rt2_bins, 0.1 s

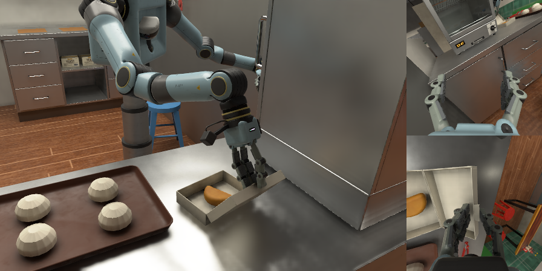R 629 -625 129, 40 -27 -88, 73 -48 48, 20. L 567 352 76, 41 -90 -14, -85 -32 -43, 104. Camera 678 -1248 542, -24 87 -44, 96 28 3

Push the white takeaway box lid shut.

0 120 134 134 128 128 128 206 128 128 128 128 128 128 0
